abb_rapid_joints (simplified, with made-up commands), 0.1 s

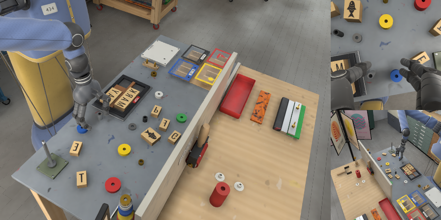R joints 122 49 -125 136 -68 -6 -91, 608 -260 83, 24 -1 -97, -13 -99 -2, 76, tips 0 -50 177, 15 48 178, -15 48 178. Torso joints 645. Base. Camera 1172 -743 938, -32 60 -73, 82 56 11
MoveAbsJ [122.1,48.9,-124.6,135.6,-67.8,-6.2,-90.9], v10, fine, tool0;
g_MoveTo 75.5;
Set_thumb [0.0,-50.0,176.5];
Set_index [15.2,47.8,177.7];
Set_middle [-15.2,48.3,178.2];
Set_torso [645.3];
Set_base [0.0,0.0,0.0];

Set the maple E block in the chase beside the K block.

MoveAbsJ [123.3,53.0,-126.4,132.2,-69.8,-1.6,-112.2], v300, fine, tool0;
g_MoveTo 76.0;
Set_thumb [0.0,-50.3,176.5];
Set_index [15.2,48.1,177.8];
Set_base [0.0,-0.1,0.0];
